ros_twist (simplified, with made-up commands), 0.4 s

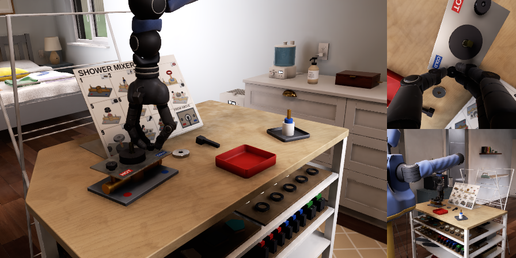R 778 40 90, 3 1 -100, 97 25 3, 17, tips 0 -21 176, 15 18 178, -15 20 178. Camera 233 694 420, 50 -80 -33, -85 -52 -4

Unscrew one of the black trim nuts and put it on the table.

twist: {linear: {x: 0.002, y: -0.004, z: 0.002}, angular: {x: -0.01, y: -0.01, z: 1.59}}
gripper: {position: 0.000}
thumb: {thumb_x: 0.000, thumb_y: 0.024, thumb_z: -0.010}
index: {index_x: 0.000, index_y: -0.017, index_z: -0.005}
middle: {middle_x: 0.000, middle_y: -0.016, middle_z: -0.006}
